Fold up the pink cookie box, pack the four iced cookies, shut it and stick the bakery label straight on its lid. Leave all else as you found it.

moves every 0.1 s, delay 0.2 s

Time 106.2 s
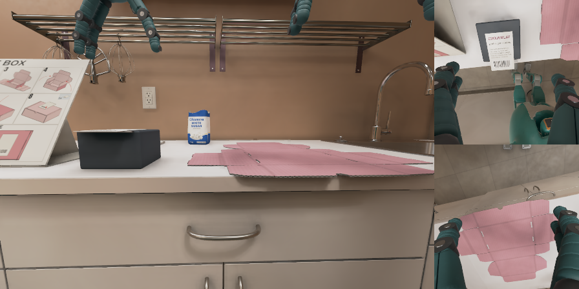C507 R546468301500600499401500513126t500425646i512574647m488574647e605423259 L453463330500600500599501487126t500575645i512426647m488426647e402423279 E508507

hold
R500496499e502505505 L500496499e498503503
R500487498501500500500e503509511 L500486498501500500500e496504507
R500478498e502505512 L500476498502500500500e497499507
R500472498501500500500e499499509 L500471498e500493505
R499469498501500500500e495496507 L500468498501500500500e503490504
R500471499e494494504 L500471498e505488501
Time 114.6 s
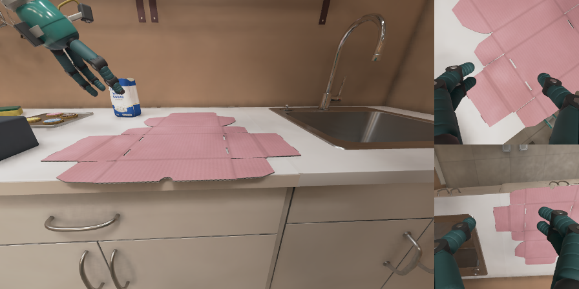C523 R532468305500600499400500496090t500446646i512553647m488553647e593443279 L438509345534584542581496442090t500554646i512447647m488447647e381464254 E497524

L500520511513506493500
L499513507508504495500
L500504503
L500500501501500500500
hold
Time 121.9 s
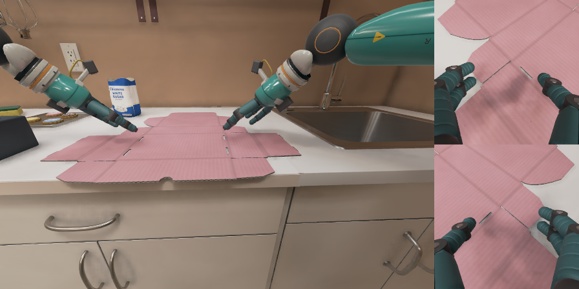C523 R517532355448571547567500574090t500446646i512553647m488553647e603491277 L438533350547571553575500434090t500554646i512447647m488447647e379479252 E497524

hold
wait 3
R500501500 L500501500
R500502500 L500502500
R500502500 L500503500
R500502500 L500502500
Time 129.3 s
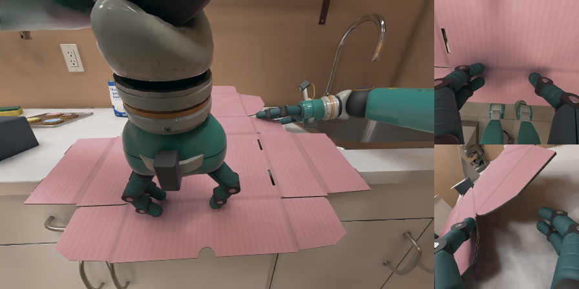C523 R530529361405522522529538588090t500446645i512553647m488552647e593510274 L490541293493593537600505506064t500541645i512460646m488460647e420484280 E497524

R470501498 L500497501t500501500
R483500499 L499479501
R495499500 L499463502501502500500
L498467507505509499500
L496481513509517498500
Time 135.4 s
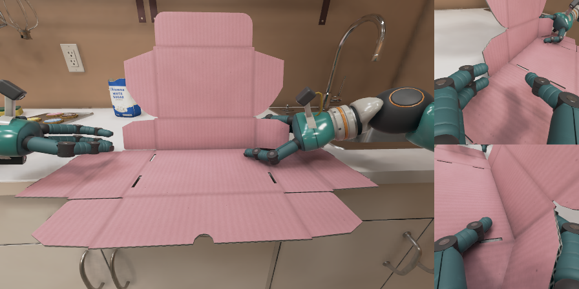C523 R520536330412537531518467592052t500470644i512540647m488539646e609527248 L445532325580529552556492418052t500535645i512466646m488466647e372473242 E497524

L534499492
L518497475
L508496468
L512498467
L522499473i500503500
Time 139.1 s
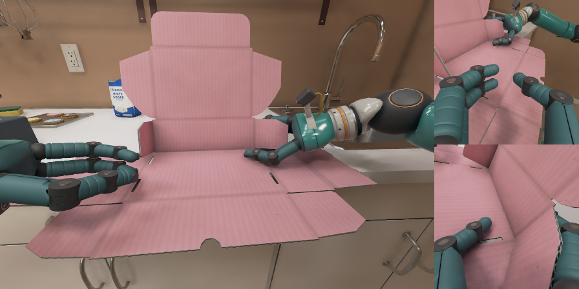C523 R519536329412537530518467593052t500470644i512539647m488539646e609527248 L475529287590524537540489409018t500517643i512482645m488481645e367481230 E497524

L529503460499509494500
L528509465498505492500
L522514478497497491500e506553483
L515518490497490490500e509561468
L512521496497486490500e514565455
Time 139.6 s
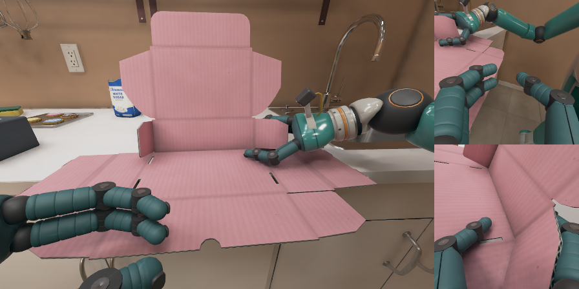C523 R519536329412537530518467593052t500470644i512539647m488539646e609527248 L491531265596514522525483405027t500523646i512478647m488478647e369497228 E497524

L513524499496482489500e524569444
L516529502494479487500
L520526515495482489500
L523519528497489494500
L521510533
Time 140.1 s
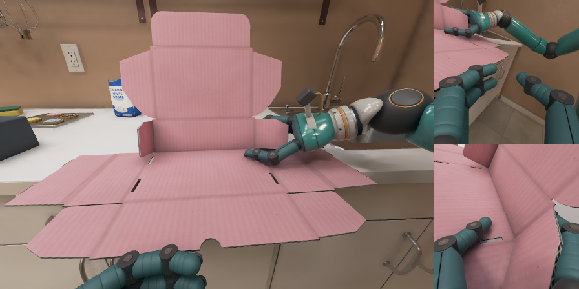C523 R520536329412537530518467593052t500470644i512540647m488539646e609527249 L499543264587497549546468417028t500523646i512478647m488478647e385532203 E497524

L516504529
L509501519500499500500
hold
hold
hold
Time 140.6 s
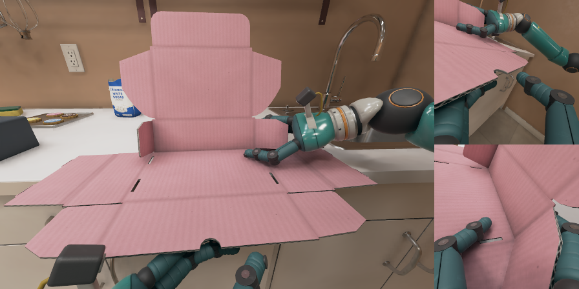C523 R519536329412537530518467593053t500470644i512540647m488539646e609527248 L507547277583494555550466421028t500523646i512478647m488478647e395541206 E497524

L510493496500498502500
L518485493501497503500
L520481495502497505500
L519479501502498507500
L519478506502499508500i500505499
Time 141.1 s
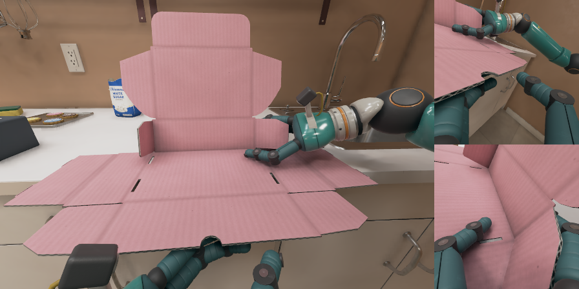C523 R520536329412537530518467593052t500470644i512540647m488539646e609527249 L512543275582496557553468422029t500523646i512475647m488478647e412550189 E497524

L519478509502499508500
L518477512502500508500i500505499
L516477516501500509500i500504500
L511478521498501511500i500503500
L505480525496502513500
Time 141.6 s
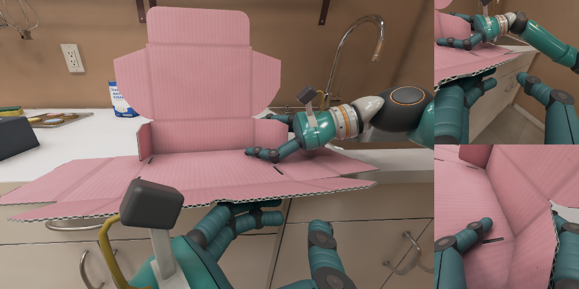C523 R520535329412536529518469593051t500472643i512540647m488539646e609527249 L521533278581507559559477422027t500523646i512479646m488478647e439555185 E497524

L502485529496502514500i500498501
L500491531495502514500i500495501
L499497530491501513500i500493502
L497501530487499512500i500493501
L495504526486498511500i500494501m500496501
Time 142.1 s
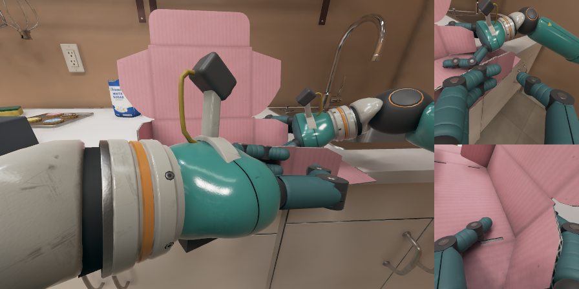C523 R520536329412537530518467593052t500471644i512540647m488539646e609527249 L522527291578531555561484423025t500523646i512482646m488481646e450555210 E497524

L495506521488498509500i500498500m500494501
L496505514492498506500i500501500m500492501
Lm500491502
Lm500489502
Lm500488503
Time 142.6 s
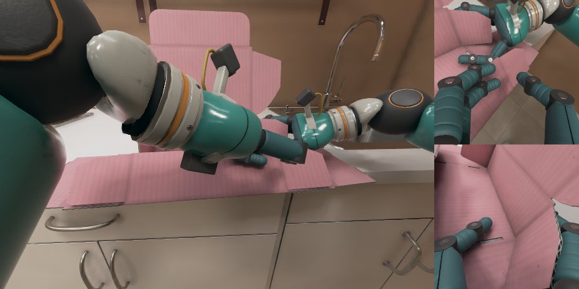C523 R520536330412537530518467593052t500471644i512540647m488539646e609527248 L520528300570552549566478429025t500523646i512477647m488485645e454551225 E497524

Lm500487503
Lm500485503
Lm500485502
Lm500484502
Lm500484502
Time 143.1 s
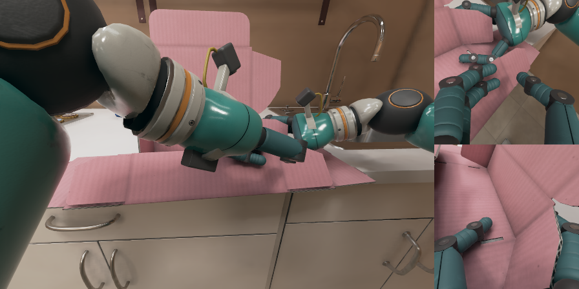C523 R520536330412536530518467593052t500471644i512540647m488539646e609527249 L520528300570552549567478429026t500523646i512478647m488483646e454551225 E497524

hold
Lm500484502
hold
hold
L498500494508502495500m500485502e492507480
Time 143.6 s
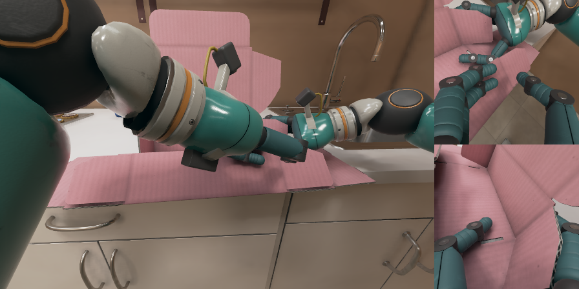C523 R519536330412536531519467593052t500471644i512540647m488539646e609527249 L520528300570552549567478429027t500523646i512478647m488480646e454551225 E497524

L497497483516504491500e484513460
L493498476516503489500
L489499475512501489500
L485502477508500489500m500498500
L482504479505500490500m500501500
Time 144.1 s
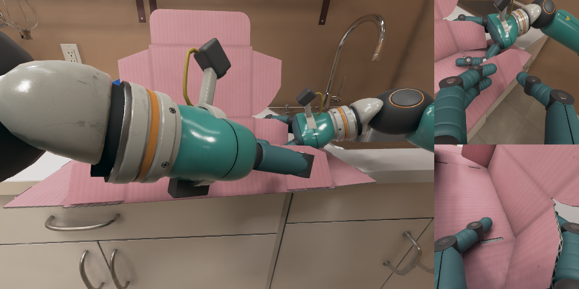C523 R520536330412536531519467593052t500471644i512540647m488539646e609527248 L518526292576534555562484423033t500523646i512478647m488468648e447556206 E497524

L479505480504499491500m500503500
L476507482504500492500t500506500i500494500m500499499e469495463
L468508486505505498500t500510500i500489500m500497499e452492480
L461509490506509505500i500491500m500498499
L457508492506511509500i500494500m500500499
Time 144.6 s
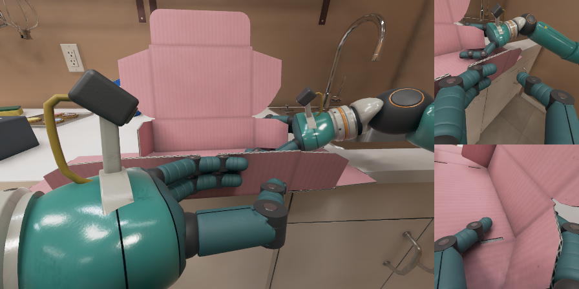C523 R520536330412536531519467593052t500471644i512540647m488539646e609527248 L507529281580516557559482422037t500526646i512476647m488469648e429554187 E497524

L457509491506511509500i500496500
L457509491507511509500i500498500e442471497
L457509492507511509500e453471494
L457508492506511509500e461472493
L457507494505510508500
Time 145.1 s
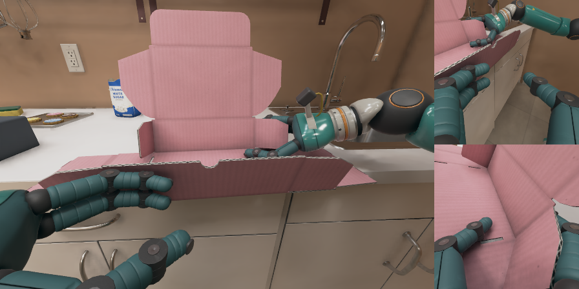C523 R520536329412536531519467593052t500471644i512540647m488539646e609527248 L484533275587523543544501410048t500533646i512468647m488468646e397541187 E497524

L456505498504506505500
L459503501
L475502502
L491501502
hold
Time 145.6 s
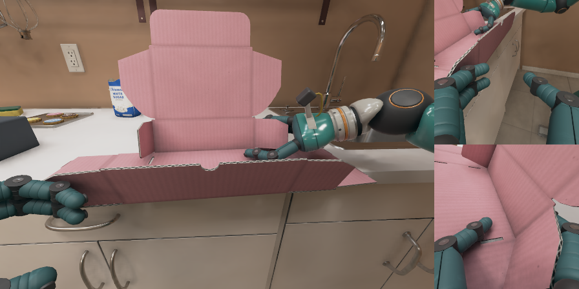C523 R520536329412536531519467593052t500471644i512540647m488539646e609527248 L461535273589529535533511406048t500533646i512468647m488468646e386532182 E497524

hold
L501498513
L501495526499499500500
L503494532i500501500
L507495531
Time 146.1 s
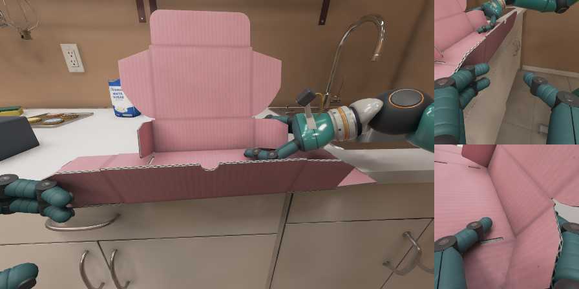C523 R520536330412536531519467593052t500471644i512540647m488539646e609527248 L460535276589529535533511406048t500533646i512468647m488468646e386532188 E497524

L512496529i500499500
L518498527
L523501523
L526503519i500496501
L528502511
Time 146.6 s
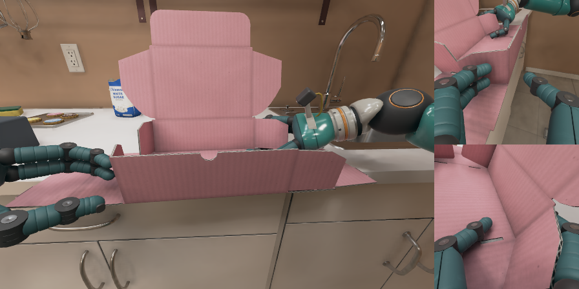C523 R520536330412536531519467593052t500471644i512540647m488539646e609527248 L466532291589529536534510407047t500533646i512470646m488468646e388535205 E497524

L528501504i500498500
L518501501
L507500501
Li500501500
Li500499500m500504500
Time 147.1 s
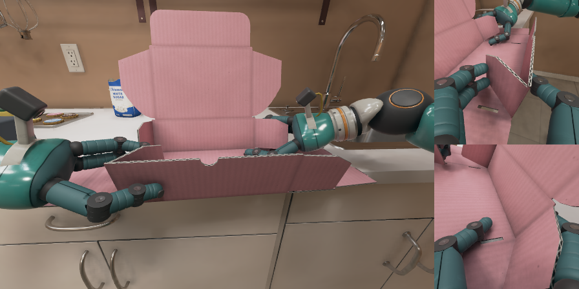C523 R520536329412536531519467593052t500471644i512540647m488539646e609527248 L478533295589529536534510407049t500534646i512466647m488468646e392537211 E497524

L500501501i500501500m500512500
L501501501
Lt500487497i500510498m500506498
Lt500473491i500519495m500511495
L500501501t500465485i500526492m500518492
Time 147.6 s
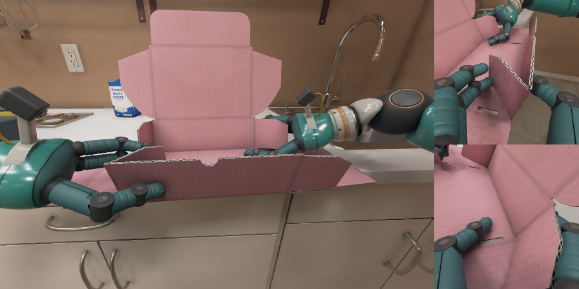C523 R520536329412536531519467593052t500471644i512540647m488539646e609527248 L478533295589529536534511407045t500533646i512467647m488476647e392537211 E497524

Lt500474488i500518494m500517493
L500500500t500481493i500517495m500520493
L500500499t500489498i500513497m500517495
L501500498t500492499i500511497m500515496
L502500497500500500500t500496500i500507498m500509498
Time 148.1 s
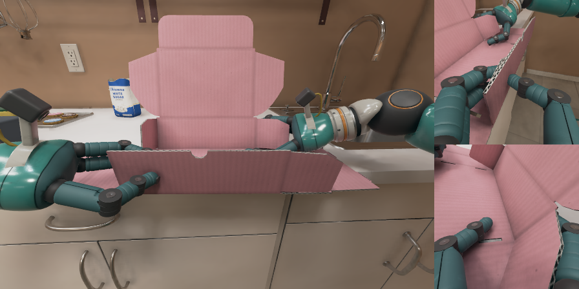C523 R519536330412536531519467592051t500471644i512540647m488539646e609527248 L479533295589529536534511407004t500508639i512488642m488487643e392538211 E497524

L502501497t500500501i500503499m500504499
L502501497t500502502i500501500m500502500
L502501498t500505502i500499500m500500501
Lt500504503i500500501m500502501
L502501500i500497502m500502500
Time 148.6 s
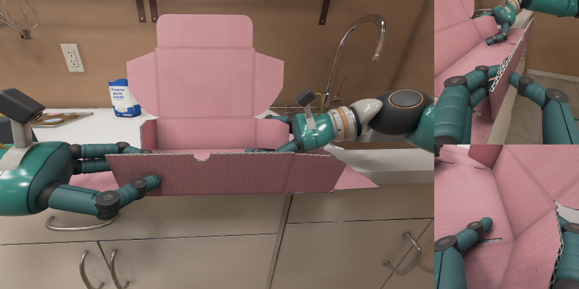C523 R520536330412536531519467593051t500471644i512540647m488539646e609527248 L479533293589529536534511407007t500511642i512488643m488486645e392538209 E497524

Lt500502502i500496503m500501500
Lt500500501i500497502
hold
hold
hold
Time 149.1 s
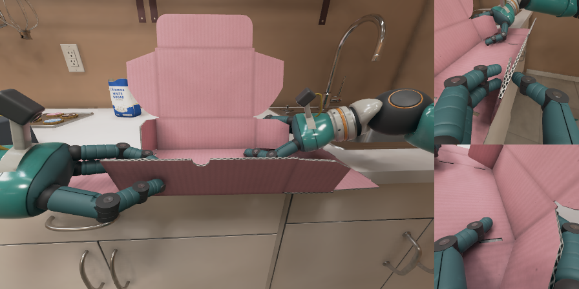C523 R519536330412536531519467593051t500471644i512540647m488539646e609527248 L479534293589529536534511407013t500515645i512484646m488486646e392538209 E497524

L499501500
L496501499m500501500
L487501500t500502500i500498500m500499500
L477500501t500503500i500497500m500497500
L475501501t500504500i500495500m500496500
L477501501t500506500m500495500
L475501501m500495500
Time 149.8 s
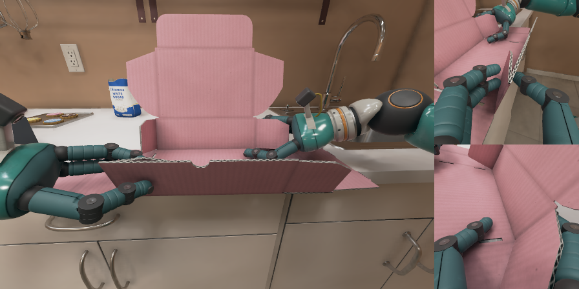C523 R519536330412536531519467593051t500471644i512540647m488539646e609527248 L472533293589529536534511407018t500518646i512482646m488483646e389535206 E497524

L473500498499499499500t500503500i500498500m500497500
L474501484491496494500
L477502470482493487500
L478504468478491484500
L478507475477490483500
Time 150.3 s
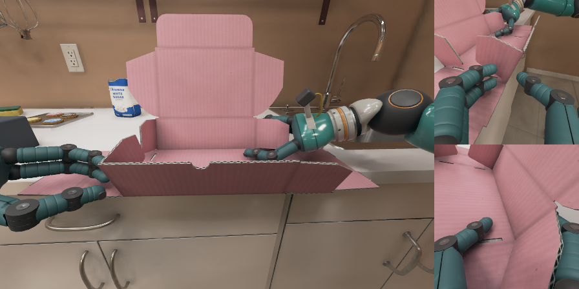C523 R519536329412536530519467593051t500471644i512540647m488539646e609527248 L459534288589527537538500408028t500523646i512478646m488478646e385532193 E497524

L481509486477490483500
L484510494477491483500
L484511500478491483500
L483513502477490484500
L482513502477490484500
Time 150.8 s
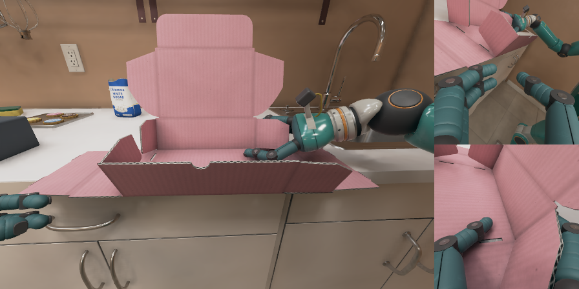C523 R519536330412536531519467593051t500471644i512540647m488539646e609527248 L448537278588515544546451426028t500523646i512478646m488478646e387531177 E497524

L482513502478491483500
L482514503478491483500
L483514503477490484500
L484513503477490484500
L484513503478490483500
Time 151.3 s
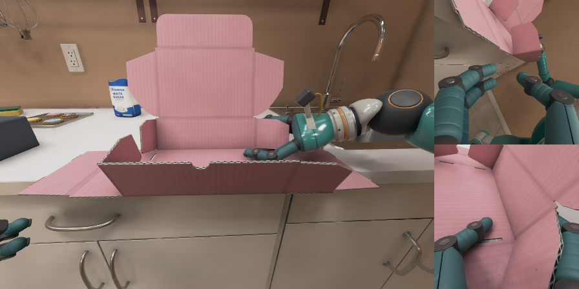C523 R519536330412536531519467593051t500471644i512540647m488539646e609527248 L439544279583509555534414462028t500523646i512478646m488478646e388530172 E497524

L483513506478490484500
L482515510477491484500
L482518516477491484500
L485518522479491485500
L496511522487494491500
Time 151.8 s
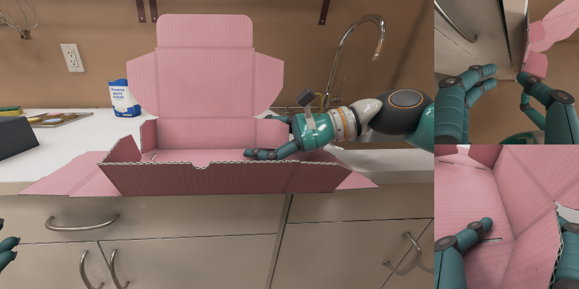C523 R519536330412536531519467593051t500471644i512540647m488539646e609527248 L429551283575510565508401506028t500523646i512478646m488478646e386528173 E497524

L508504519
L514501517
L514500516500500500500
L509500510
L503501504
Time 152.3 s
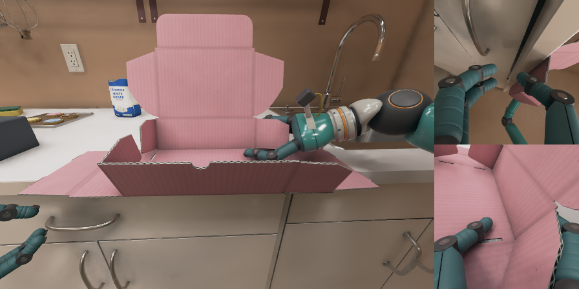C523 R519536330412536531519467593051t500471644i512540647m488539646e609527248 L430555293572512568496402522028t500523646i512478646m488478646e385530181 E497524

hold
hold
R501514499 L499488500498501499500t500504500i500496500m500495500
R501516499 L498475499496504499500t500513500i500487500m500487500
L499468499495506498500t500520500i500479500m500479500
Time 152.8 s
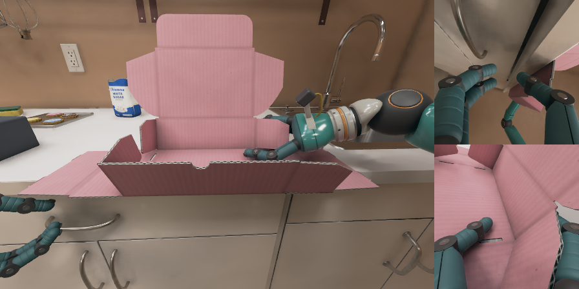C523 R519536330412536531519467593051t500471644i512540647m488539646e609527248 L432553295572512568495403523029t500524646i512477646m488477646e383529182 E497524

L502467500493507498500t500521499i500481500m500481500
L507467500492508497500t500518499m500488500
L511468500493509497500t500513499
L514471499493508497500
L517474498493508498500
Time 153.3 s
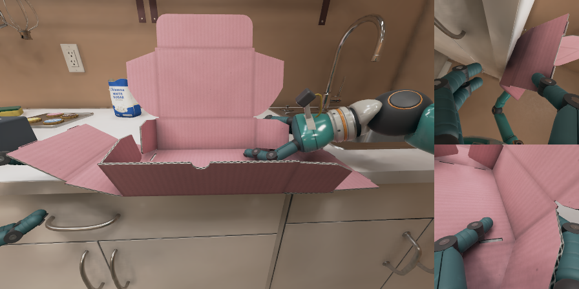C523 R519536330412536530519467593051t500472644i512540647m488539646e609527248 L434536294581517556495406535076t500549645i512456646m488456647e372515189 E497524

L519478498493508498500t500502500
L521480498493508497500t500500501
L523483498493508497500t500499500
L524485498493508497500t500497500
L525488498493508497500t500496500
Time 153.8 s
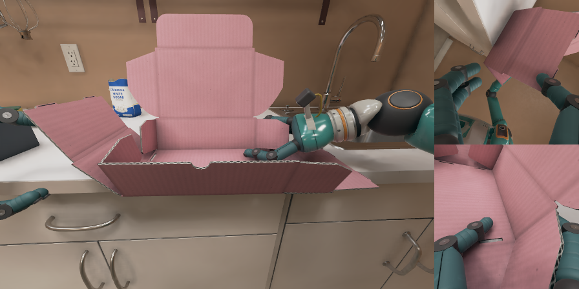C523 R519536330412536530519467593051t500472644i512540647m488539646e609527248 L444524292589519541497412548080t500552645i512455646m488455647e367505198 E497524

L526491498493509498500t500496500
L527493499493509498500t500496501
L526495499492508498500t500496501
L524498500493507498500
L521499501494506498500t500497500
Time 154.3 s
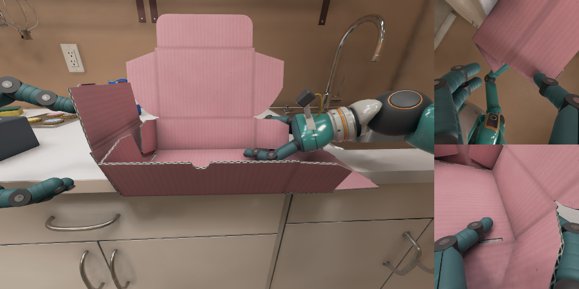C523 R519536330412536530519467593051t500472644i512540647m488539646e609527248 L458519290595520525501420559075t500547646i512455646m488455647e367503210 E497524

L513500501496504499500
hold
hold
hold
L507501503499497496500
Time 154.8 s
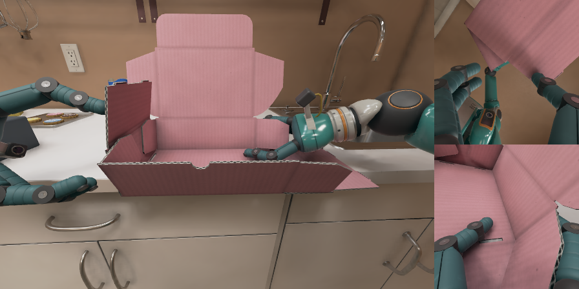C523 R519536330412536531519467593051t500472644i512540647m488539646e609527248 L464519290597519518503423564073t500545646i512455646m488455647e369505216 E497524

L514501506496495493500
L514499512491495497500t500501500
L510497517487497504500
L508498518484500509500
L508499517482501513500
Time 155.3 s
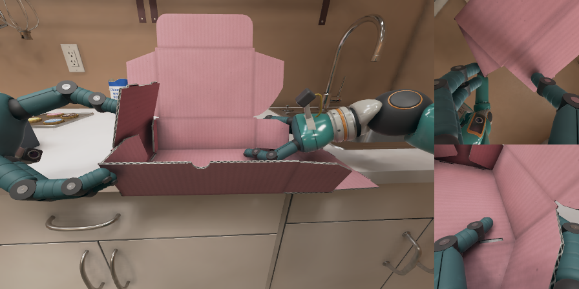C523 R519536330412536531519467593051t500472644i512540647m488539646e609527248 L469519294596518522497431572073t500545645i512454646m488455647e370504221 E497524

L510502515481502517500t500501500
L512504512481503520500t500501500i500504501
L512506511479503521500t500501500i500505501
L510508510477503520500i500506501
L507511509476502519500i500507501
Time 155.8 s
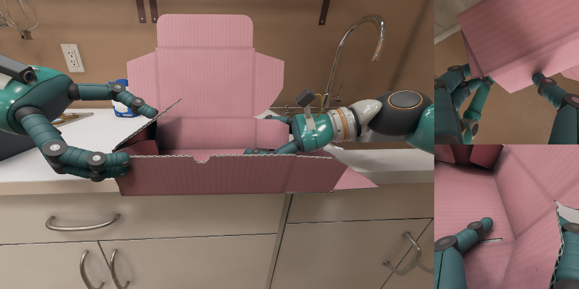C523 R519536330412536531519467593051t500472644i512540647m488539646e609527248 L474520300586551506516462591076t500546645i512451647m488455647e373485242 E497524

L505512507478501518500i500508500
L500514503491505517500i500509500
L495519499505510517500
Rt500491502 L493521497512514517500t500502502i500511499
L492521497513515517500i500511499
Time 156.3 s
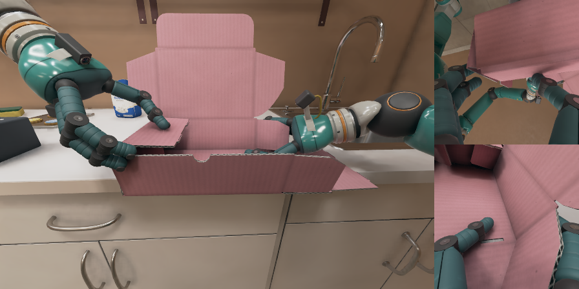C523 R519536330412536531519467592049t500473643i512540647m488539646e609528249 L474521302568573493529482594077t500547644i512451647m488455647e380477255 E497524

L493520498513514517500t500497502i500504500m500501500
L495519500513514518500t500489501i500504500m500504500
L496517501513515518500t500483500i500504500m500507499
L496516500513515518500
L496516501513515518500t500481501i500503500m500508500
